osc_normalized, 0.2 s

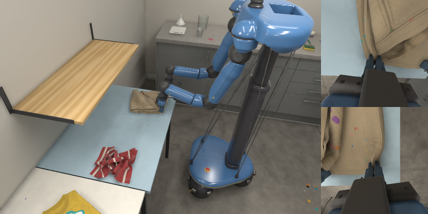R 504 -95 787, 7 13 -99, 0 -99 -13, 8. L 501 87 787, 7 -12 -99, 0 -99 12, 11. Base. Camera 255 1361 1851, 15 -77 -62, -98 -22 2

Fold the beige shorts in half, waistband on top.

[-0.003, 0.001, 0.041, 0.000, 0.000, 0.000, 0.91, -0.002, -0.001, 0.038, 0.000, 0.000, 0.000, 0.89, 0.000, 0.000, 0.000]
